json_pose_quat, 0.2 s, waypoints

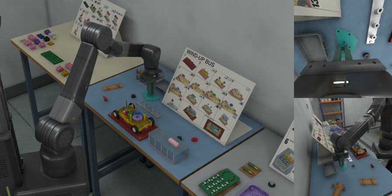R 549 353 819, 0 0 -100, -90 -44 0, 11. Base. Camera 130 -1336 1980, 19 80 -57, 97 -23 0
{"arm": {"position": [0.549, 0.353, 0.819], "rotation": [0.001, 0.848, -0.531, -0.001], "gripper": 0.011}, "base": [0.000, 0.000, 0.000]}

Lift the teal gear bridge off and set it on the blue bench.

{"arm": {"gripper": 0.022}}
